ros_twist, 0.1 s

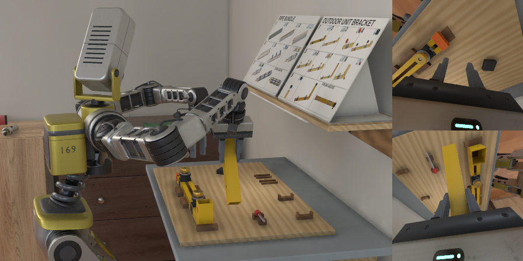R 357 -326 1009, 4 25 -97, -99 17 0, 35. L 411 91 916, -1 0 -100, 86 50 -1, 43. Base. Camera -269 -1788 1431, 33 92 -21, 94 -34 -1

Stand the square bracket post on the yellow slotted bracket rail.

right_twist: {linear: {x: -0.097, y: -0.031, z: 0.082}, angular: {x: 0.65, y: -0.09, z: 0.00}}
right_gripper: {position: 0.025}
left_twist: {linear: {x: 0.000, y: 0.000, z: 0.000}, angular: {x: 0.00, y: 0.00, z: 0.00}}
left_gripper: {position: 0.043}
cmd_vel: {linear: {x: 0.000, y: 0.000}, angular: {z: 0.00}}
